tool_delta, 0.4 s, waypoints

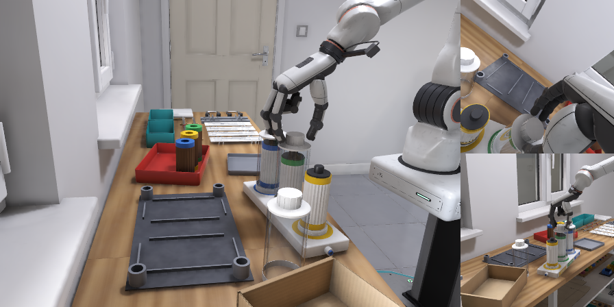R 165 255 880, 1 100 1, -99 1 -15, 56, tips 21 28 176, 34 105 178, 9 105 178, -14 57 94, -30 56 85. Base. Camera 484, 1 33 94, 100 -3 0

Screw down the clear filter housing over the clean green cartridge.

R501500499499500448501t500500500m500500500r500501499l500500500 B500500500
